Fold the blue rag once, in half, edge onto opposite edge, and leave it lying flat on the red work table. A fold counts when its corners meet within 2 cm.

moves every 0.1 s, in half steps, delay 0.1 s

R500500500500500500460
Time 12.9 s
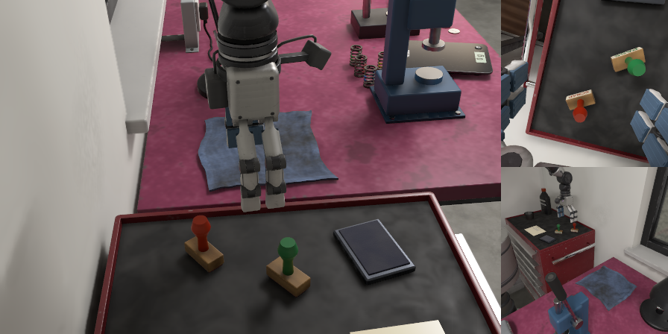C536 R498608397500600500516500401120e565496401

R505500511500506500460
R513498528500514500460
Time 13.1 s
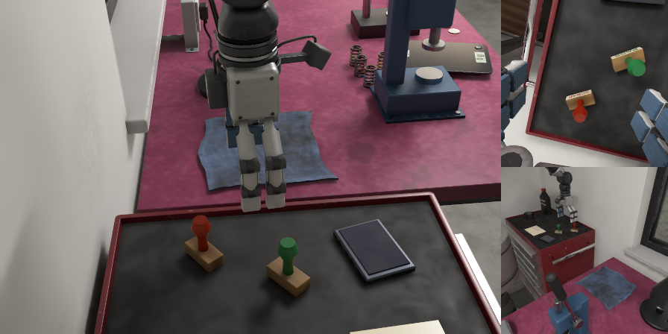C536 R498608397500600500516500401119e565496401

R522500551500524500460
R530502569500534500460
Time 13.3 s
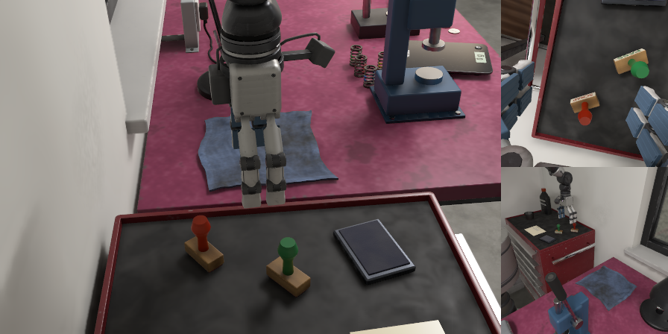C536 R500608400500600500510500401107e565495402

R536508580500540500460
R539512585500544500468
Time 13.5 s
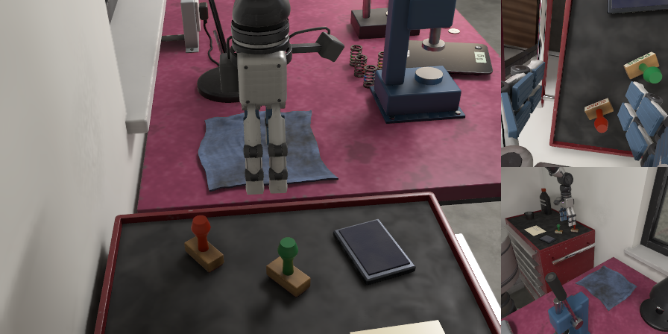C536 R503609406500600500498500400089e567494405

R540518582500542500500
R540522582500542500500
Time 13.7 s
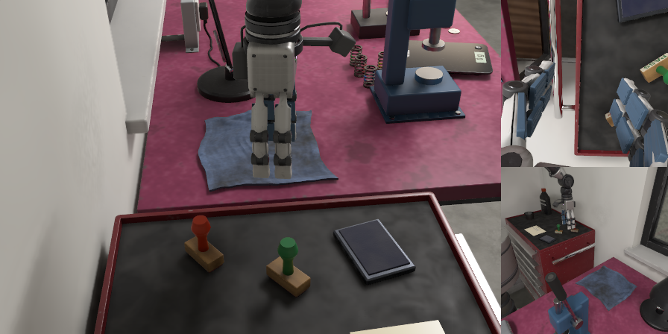C536 R506610414500600500484500401070e568493409

R538524581502542499500
R538526581502544499500
